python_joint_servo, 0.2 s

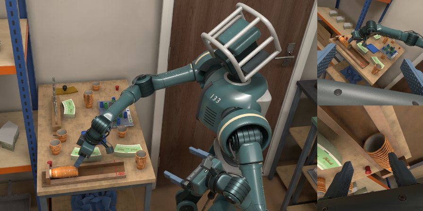R joints 72 5 -81 61 -133 76 -107, 625 -15 91, 43 -6 -90, 25 97 5, 60. L joints -8 44 65 128 -57 88 -13, 297 339 395, 60 -78 -20, -75 -63 20, 110. Torso joints 453. Base. Camera 554 1231 1287, -15 -79 -59, -99 14 7
right.servo_j([1.261, 0.086, -1.413, 1.059, -2.315, 1.330, -1.866])
right.gripper.move(0.060)
left.servo_j([-0.144, 0.765, 1.128, 2.241, -0.990, 1.535, -0.226])
left.gripper.move(0.110)
torso.move(0.453)
base.move(0.000, 0.000, 0.000)

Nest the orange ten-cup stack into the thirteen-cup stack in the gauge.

right.servo_j([1.249, 0.140, -1.355, 1.107, -2.268, 1.355, -1.770])
